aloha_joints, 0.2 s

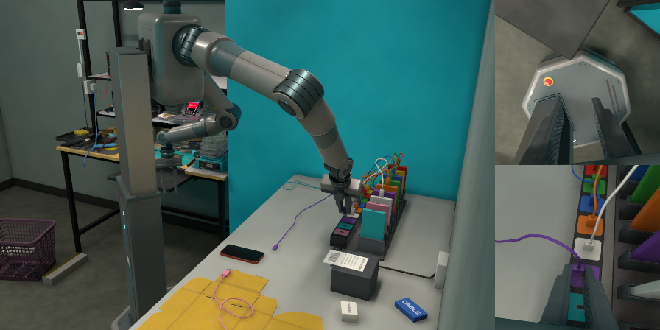R joints 62 74 -112 97 94 -11 -28, 509 -459 905, 42 36 -84, 64 -77 -1, 16. L joints 40 -11 143 112 152 81 124, 85 328 736, -4 -23 -97, 99 -16 0, 40. Torso joints 938. Base. Camera -392 -1644 1605, 38 86 -35, 91 -41 0
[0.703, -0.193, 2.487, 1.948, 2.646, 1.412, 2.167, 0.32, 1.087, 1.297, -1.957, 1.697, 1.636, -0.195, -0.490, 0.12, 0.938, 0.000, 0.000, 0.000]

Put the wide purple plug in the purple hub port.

[0.702, -0.193, 2.488, 1.948, 2.646, 1.413, 2.166, 0.32, 1.053, 1.289, -1.909, 1.650, 1.782, -0.214, -0.645, 0.00, 0.938, 0.000, 0.000, 0.000]
